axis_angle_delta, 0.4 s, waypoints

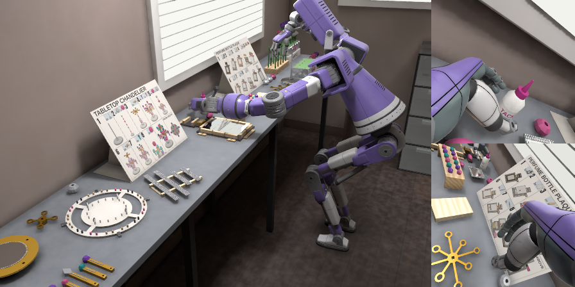R 471 -231 203, 0 0 -100, 71 70 0, 35, tips 15 22 125, 23 71 125, 6 72 126, -10 40 66. L 686 317 61, 23 -88 -42, -97 -25 0, 62, tips 15 -9 125, 21 -85 126, 4 -86 125, -12 -86 122. Base. Camera -319 2047 827, 43 -79 -45, -89 -46 -3

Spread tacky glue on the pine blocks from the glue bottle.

right position: 0.0 0.0 0.0; gripper: 3.5; thumb: 0.0 -0.1 0.0; index: 0.0 -0.1 0.0; ring: 0.0 0.0 0.0
left position: 0.5 -1.9 -0.5; thumb: 0.0 0.0 0.0; index: 0.0 -0.1 0.0; middle: 0.0 0.0 0.0; ring: 0.0 0.0 0.0
base: 0.0 0.0 0.0
